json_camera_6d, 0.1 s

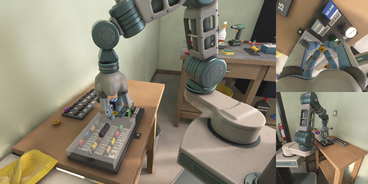R -84 71 513, 2 87 50, 92 17 -34, 22, tips 0 -20 158, 21 0 158, 0 21 158, -21 0 158. Base. Camera 387, -2 -87 -50
{"arm": {"position": [-0.084, 0.071, 0.513], "rotation": [0.380, -0.467, 0.798, 0.925, 0.172, -0.339], "gripper": 0.022, "thumb": [0.000, -0.020, 0.158], "index": [0.021, 0.000, 0.158], "middle": [0.000, 0.021, 0.158], "ring": [-0.021, 0.000, 0.158]}, "base": [0.000, 0.000, 0.000]}

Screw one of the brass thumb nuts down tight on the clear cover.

{"arm": {"position": [-0.084, 0.072, 0.513], "rotation": [0.793, -0.316, 0.521, 0.609, 0.383, -0.695], "gripper": 0.004, "thumb": [0.000, 0.003, 0.143], "index": [-0.013, 0.000, 0.135], "middle": [0.000, -0.012, 0.135], "ring": [0.015, 0.000, 0.134]}, "base": [0.000, 0.000, 0.000]}
